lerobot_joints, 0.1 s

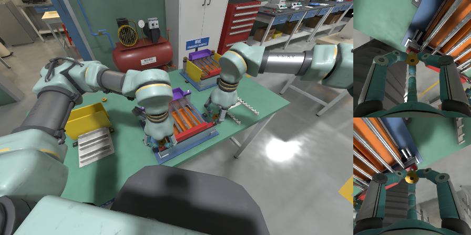R joints 105 23 -105 99 -106 94 -25, 493 -77 927, 1 1 -100, -35 -94 -1, 22, tips 0 -19 146, 17 9 145, -17 9 145. L joints 90 32 -82 137 -126 119 75, 332 114 922, 2 1 -100, 99 17 3, 22, tips 0 20 145, 17 -9 144, -16 -8 144. Torso joints 302. Base. Camera 103 16 1334, 65 13 -75, 19 -98 0
{"right_j1.pos": 105.3, "right_j2.pos": 23.1, "right_j3.pos": -105.0, "right_j4.pos": 98.9, "right_j5.pos": -105.8, "right_j6.pos": 94.0, "right_j7.pos": -25.0, "right_grip.pos": 16, "right_thumb_x.pos": 0.0, "right_thumb_y.pos": -19.4, "right_thumb_z.pos": 145.6, "right_index_x.pos": 16.8, "right_index_y.pos": 8.8, "right_index_z.pos": 145.0, "right_middle_x.pos": -16.6, "right_middle_y.pos": 8.8, "right_middle_z.pos": 145.2, "left_j1.pos": 90.0, "left_j2.pos": 32.2, "left_j3.pos": -82.0, "left_j4.pos": 137.3, "left_j5.pos": -125.8, "left_j6.pos": 118.8, "left_j7.pos": 74.8, "left_grip.pos": 16, "left_thumb_x.pos": 0.0, "left_thumb_y.pos": 20.4, "left_thumb_z.pos": 144.6, "left_index_x.pos": 16.8, "left_index_y.pos": -9.1, "left_index_z.pos": 144.2, "left_middle_x.pos": -15.7, "left_middle_y.pos": -8.3, "left_middle_z.pos": 144.2, "t1.pos": 301.7, "forward.pos": 0.0, "left.pos": 0.0, "turn_left.pos": 0.0}

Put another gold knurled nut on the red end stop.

{"right_j1.pos": 104.7, "right_j2.pos": 23.2, "right_j3.pos": -105.1, "right_j4.pos": 99.3, "right_j5.pos": -106.3, "right_j6.pos": 93.4, "right_j7.pos": -24.4, "right_grip.pos": 5, "right_thumb_x.pos": 1.0, "right_thumb_y.pos": 3.5, "right_thumb_z.pos": 132.6, "right_index_x.pos": -5.6, "right_index_y.pos": -7.9, "right_index_z.pos": 129.8, "right_middle_x.pos": 5.6, "right_middle_y.pos": -7.9, "right_middle_z.pos": 129.2, "left_j1.pos": 89.3, "left_j2.pos": 32.3, "left_j3.pos": -82.6, "left_j4.pos": 137.4, "left_j5.pos": -126.7, "left_j6.pos": 118.3, "left_j7.pos": 74.9, "left_grip.pos": 5, "left_thumb_x.pos": 0.0, "left_thumb_y.pos": 1.4, "left_thumb_z.pos": 134.6, "left_index_x.pos": -5.5, "left_index_y.pos": 5.5, "left_index_z.pos": 129.2, "left_middle_x.pos": 5.6, "left_middle_y.pos": 4.5, "left_middle_z.pos": 131.0, "t1.pos": 301.7, "forward.pos": -0.2, "left.pos": 0.0, "turn_left.pos": 0.0}
